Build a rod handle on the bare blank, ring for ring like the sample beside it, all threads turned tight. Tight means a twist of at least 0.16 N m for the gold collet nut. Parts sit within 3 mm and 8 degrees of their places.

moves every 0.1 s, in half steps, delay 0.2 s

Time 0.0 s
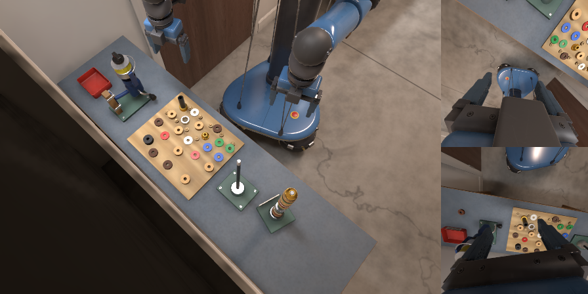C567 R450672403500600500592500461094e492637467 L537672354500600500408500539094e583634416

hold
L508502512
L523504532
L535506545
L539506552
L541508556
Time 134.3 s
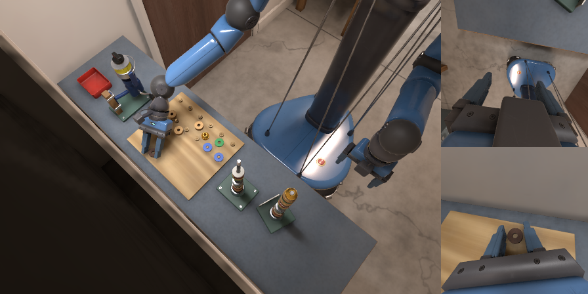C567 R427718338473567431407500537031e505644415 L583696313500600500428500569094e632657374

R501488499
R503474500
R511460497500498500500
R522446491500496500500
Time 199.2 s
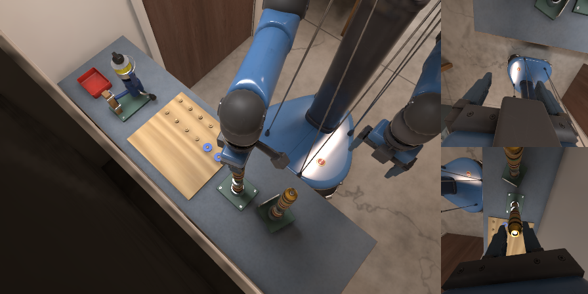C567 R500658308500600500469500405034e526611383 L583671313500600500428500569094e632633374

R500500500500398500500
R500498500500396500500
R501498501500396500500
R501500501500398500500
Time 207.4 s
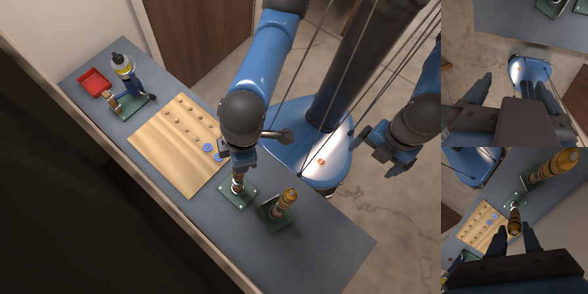C567 R500658308500600501528501404034e526611382 L583671313500600500428500569094e632633374

R500500500500396500500
R500500500500396500500
R500498500500398500500
R500498500500398500500
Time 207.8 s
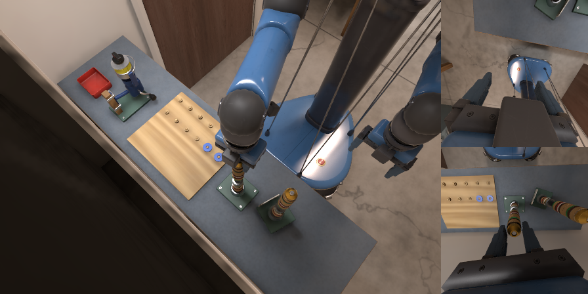C567 R500658308500600500588500452034e526611383 L583671313500600500428500569094e632633374

R500500500500396500500
R500500500500396500500
R500500500500398500500
R500498500500398500500
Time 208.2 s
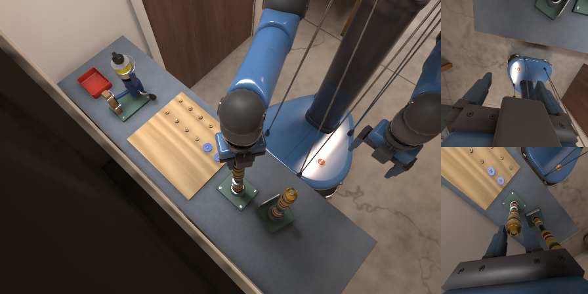C567 R500658308500600500596500528034e526611383 L583671313500600500428500569094e632633374

R500498500500396500500
R500500500500396500500
R501500501500398500500
R501500501500398500500
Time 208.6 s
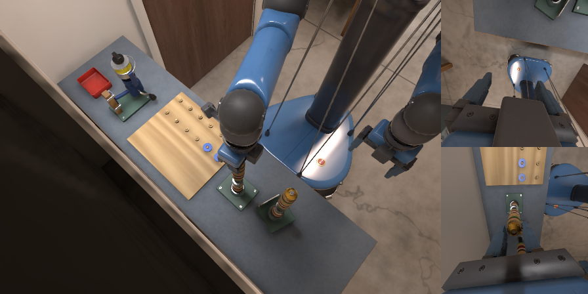C567 R500658308500600500548500588034e526611383 L583671313500600500428500569094e632633374

R500500500500396500500
R499500501500396500500
R499498501500398500500
R500500500500398500500
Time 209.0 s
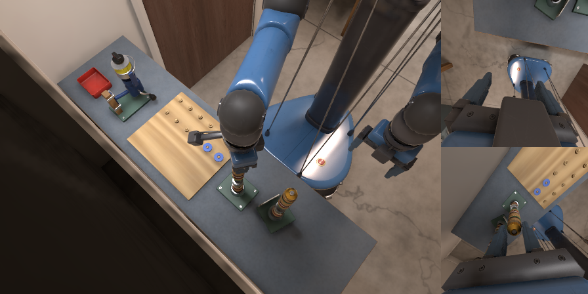C567 R500658308500600500471500596034e526611383 L583671313500600500428500569094e632633374

R500500500500404500500
R500498500500440500500
hold
R500500500500498500500
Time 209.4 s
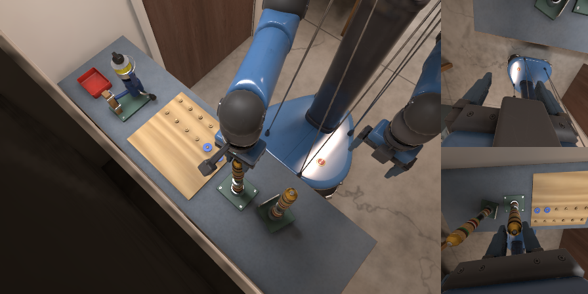C567 R500658308500600500415500553034e526611383 L583671313500600500428500569094e632633374

R501500501500500500500
R501500501500500500487
hold
hold
hold
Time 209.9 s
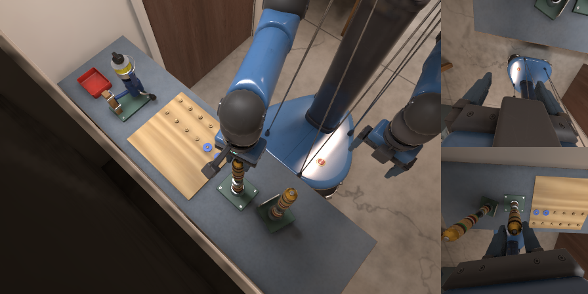C567 R500658308500600500413500550034e526611383 L583671313500600500428500569094e632633374

R501498499500508500500
R501498499500544500500
R500498500500582500495
R500500500500598500500
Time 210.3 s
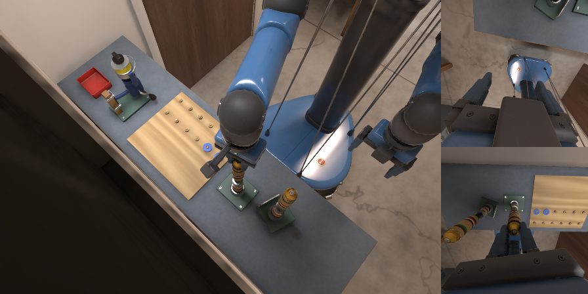C567 R500658308500600501417500556026e526611383 L583671313500600500428500569094e632633374

R500500500500602500500
R500500500499604501500
R500500500500604500500
R499500501500604500500
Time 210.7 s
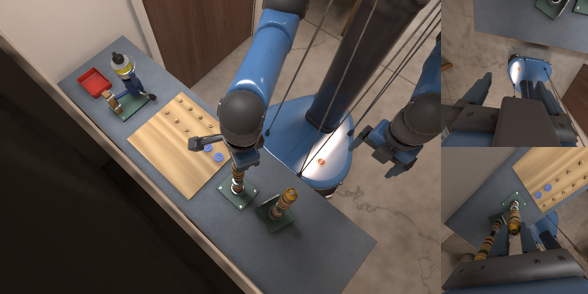C567 R500658308500600500477500597026e526611383 L583671313500600500428500569094e632633374

R499500501500604500500
R500500503501604501500
R500500503501602501500
R500500503500602500500
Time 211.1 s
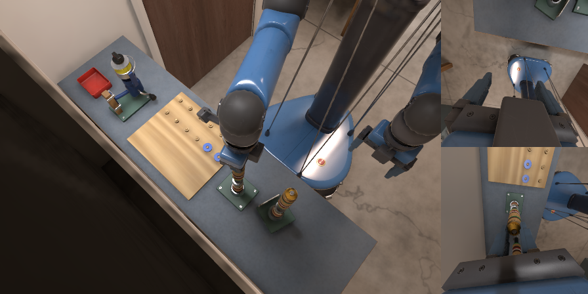C567 R500658308500600500553500585026e526611383 L583671313500600500428500569094e632633374

R500500503500604500500
R502500504500604500500
R502500504500602500500
R502500504501602499500
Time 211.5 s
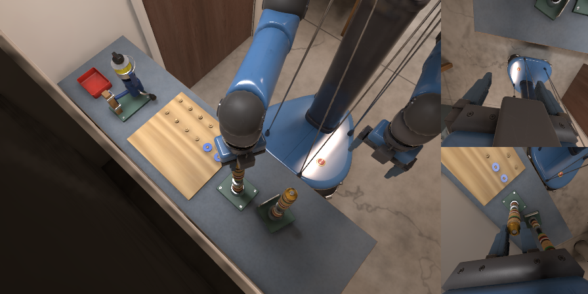C567 R500658308500600500598500522026e526611383 L583671313500600500428500569094e632633374

R503500506503604500500
R503500506501604501500
R503500506500604500500
R504500504501602499500
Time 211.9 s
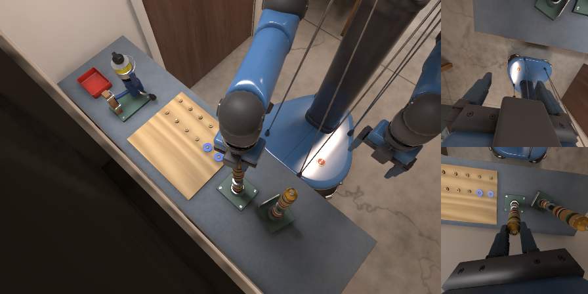C567 R500658308500600500585500447026e526611383 L583671313500600500428500569094e632633374

R504500504501602499500
R504500504500604500500
R504500504500604500500
R506500503500602500500
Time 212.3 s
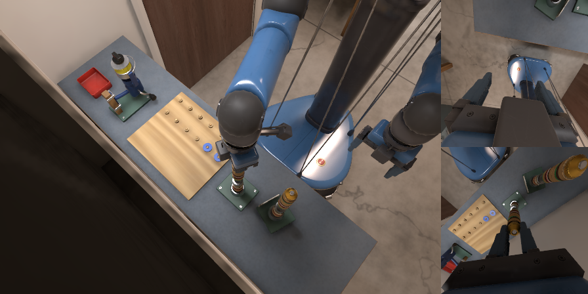C567 R500658308500600500522500402026e526611383 L583671313500600500428500569094e632633374

R506500503500602500500
R504500501499602499500
R504500501499602499500
R504500501500604500500
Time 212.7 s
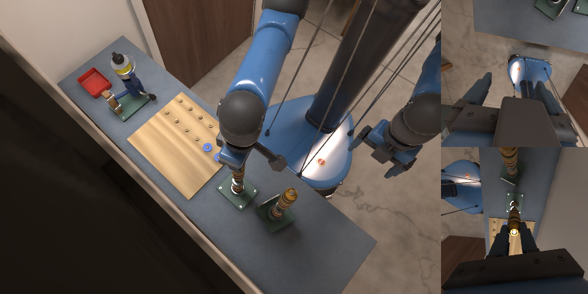C567 R500658308499600500446500416026e526611383 L583671313500600500428500569094e632633374

R503500500500604500500
R503500500500602500500
R503500500500596500500
R503498500500560500500
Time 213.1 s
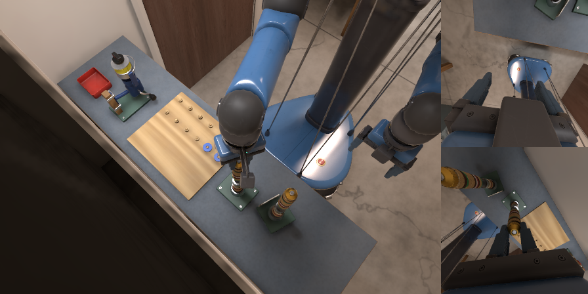C567 R500658308500600500402500478026e526611383 L583671313500600500428500569094e632633374

hold
hold
R501498499500500500500
hold
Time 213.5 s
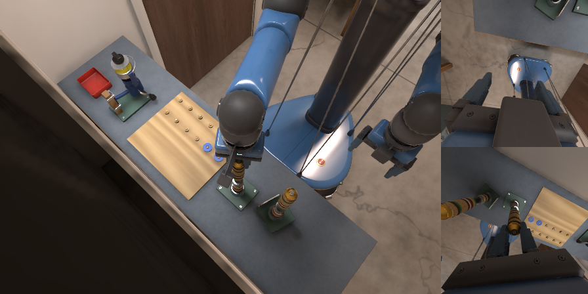C567 R500658308500600500401500514026e526611383 L583671313500600500428500569094e632633374

R501498499500500500510
R501498499500500500508
hold
hold
hold
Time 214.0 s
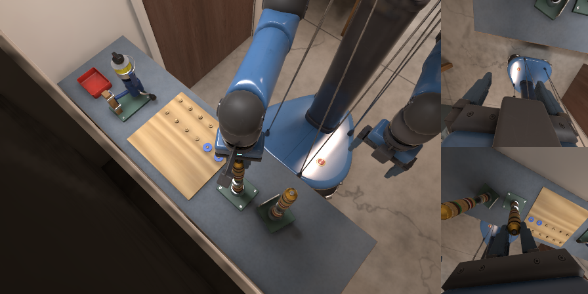C567 R500658308500600501401500515026e526611383 L583671313500600500428500569094e632633374

hold
R500500503500492500500
R500500503500456500500
R500500500500418500500
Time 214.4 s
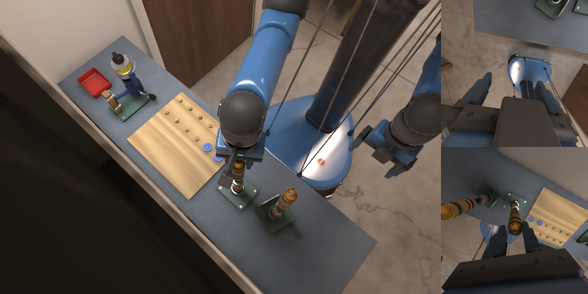C567 R500658308500600501401500514034e526611382 L583671313500600500428500569094e632633374

R500500500500402500500
R500500500500398500500
R500500500500396500500
R500498500500396500500
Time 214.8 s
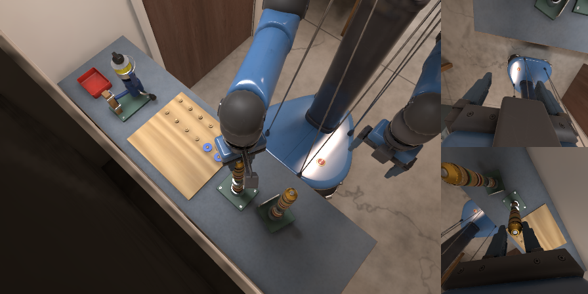C567 R500658308500600500411500455034e526611383 L583671313500600500428500569094e632633374

R500498500501398499500
R500500500501398499500
R500500500499396499500
R501500501499398499500
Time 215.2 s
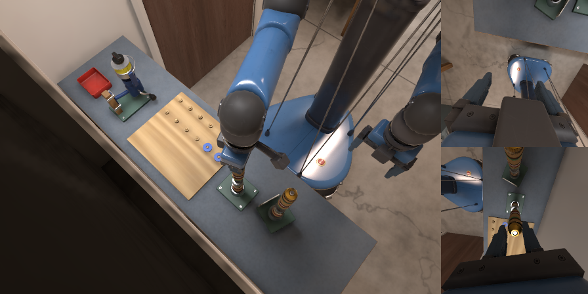C567 R500658308500600501469501405034e526611382 L583671313500600500428500569094e632633374

R500500500500398500500
R500500500500396500500
R500498500500396500500
R500498500500398500500
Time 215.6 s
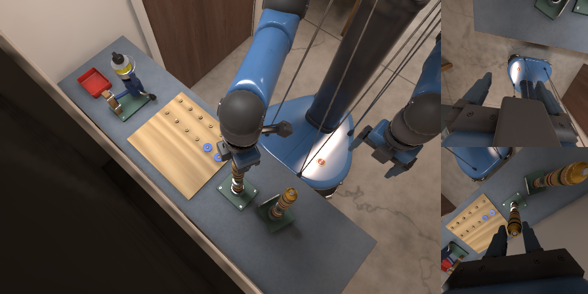C567 R500658308500600500546500411034e526611383 L583671313500600500428500569094e632633374

R500500500500398500500
R501500501500396500500
R501500501500396500500
R500498500500398500500
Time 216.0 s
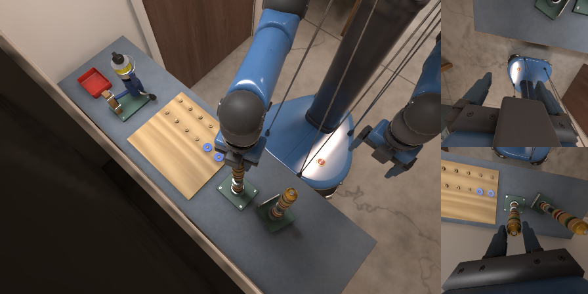C567 R500658308500600500595500470034e526611383 L583671313500600500428500569094e632633374

R500498500500398500500
R500500500500398500500
R500500500500398500500
R500500500500396500500
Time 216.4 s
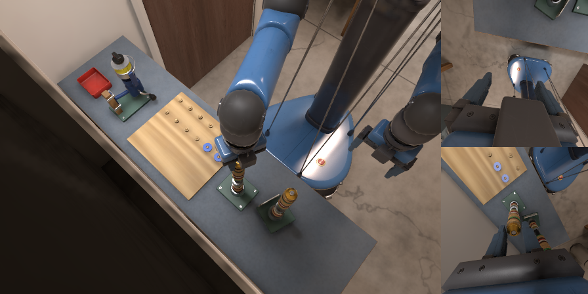C567 R500658308500600500589500546034e526611383 L583671313500600500428500569094e632633374

R499500501500396500500
R499498501500398500500
R500498500500398500500
R500500500500396500500
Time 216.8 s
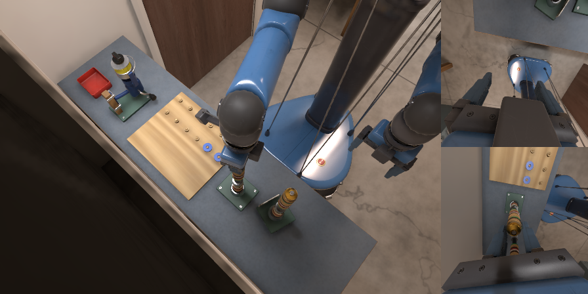C567 R500658308500600500530500595034e526611383 L583671313500600500428500569094e632633374

R501500501500396500500
R501500501500398500500
R500500500500398500500
R500500500500404500500
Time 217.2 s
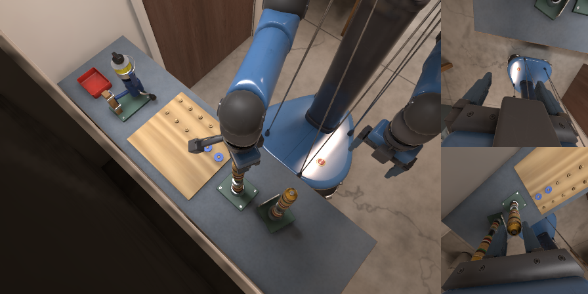C567 R500658308500600500454500589034e526611383 L583671313500600500428500569094e632633374

R500498500500440500500
hold
hold
R500500500500500500500
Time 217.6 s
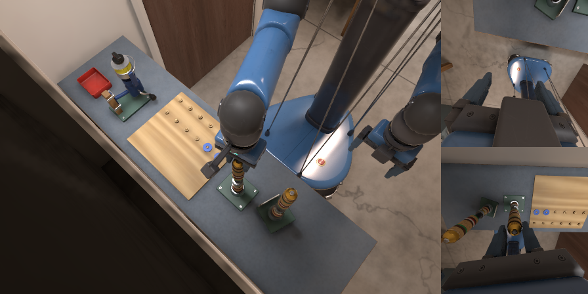C567 R500658308500600500414499551034e526611383 L583671313500600500428500569094e632633374

hold
R500500500500500500487
hold
hold
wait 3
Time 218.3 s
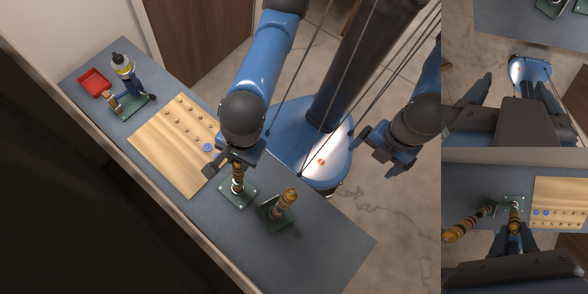C567 R500658308500600501414499551026e526611383 L583671313500600500428500569094e632633374

R501498501500508500500
R501498501500544500500
R501498501500582500500
R501498501500598500500
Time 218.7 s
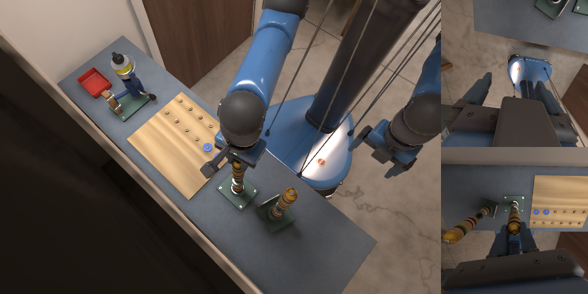C567 R500658308500600501418499557025e526611383 L583671313500600500428500569094e632633374

R501498501500602500500
R501498501500604500500
R501498501500604500500
R501498501500602500500
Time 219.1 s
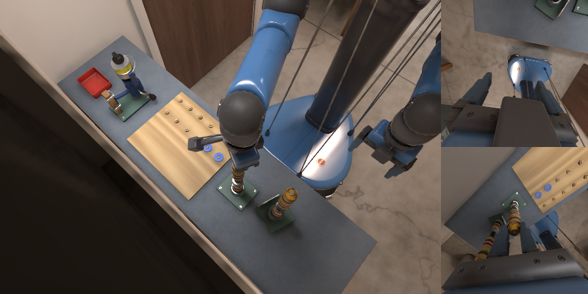C567 R500658308500600500478500598025e526611383 L583671313500600500428500569094e632633374

R501498501500602500500
R500498503500604500500
R500498503501604501500
R500498503501602501500
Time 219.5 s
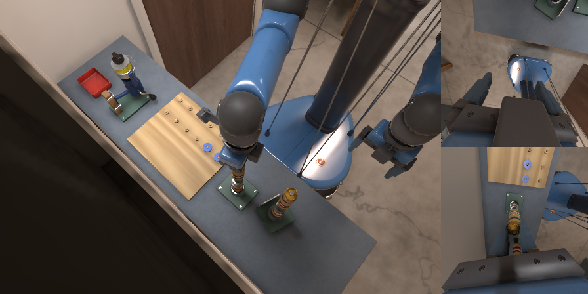C567 R500658308500600500553500585025e526611383 L583671313500600500428500569094e632633374

R500498503500602500500
R502498504500604500500
R502498504501604501500
R502498504501602501500
